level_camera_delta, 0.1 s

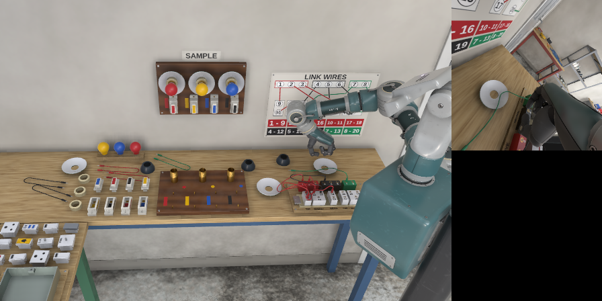R 396 954 1165, 8 98 -19, 100 -8 4, 4, tips 18 33 106, 18 61 108, 6 43 74, -10 41 66, -21 39 60. Base. Camera 1916, 2 63 78, 100 -3 0

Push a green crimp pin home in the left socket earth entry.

R496502503499488499501t500499500i500500500m500500500r500500500l501500500 B500500500
